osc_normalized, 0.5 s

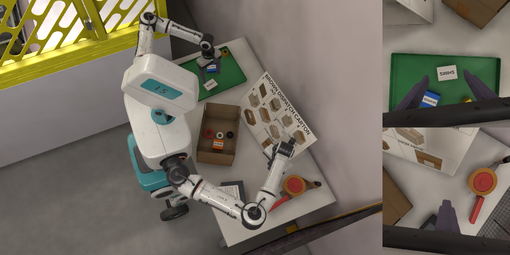R 481 -280 168, 0 0 -100, 34 -94 0, 0. L 411 320 102, 5 -20 -98, -96 -28 0, 92. Base. Camera 3 -551 1664, 12 37 -92, 94 -33 -1

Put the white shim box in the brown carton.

[0.000, 0.000, 0.000, 0.000, 0.000, 0.000, 1.00, -0.009, -0.009, -0.220, 0.000, 0.000, 0.000, -0.44, 0.000, 0.000, 0.000]
